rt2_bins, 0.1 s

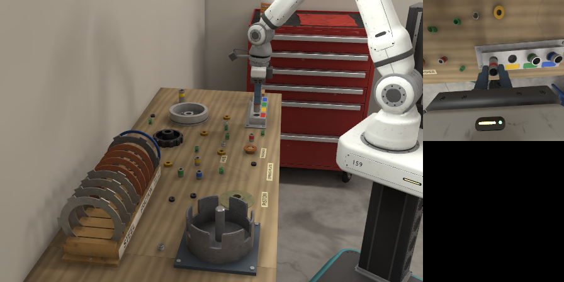R 111 -441 89, 0 -1 -100, -84 -54 1, 20. Base. Camera 1360 407 666, -69 -58 -44, -64 76 0

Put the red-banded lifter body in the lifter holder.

0 128 128 125 128 128 128 254 128 128 128
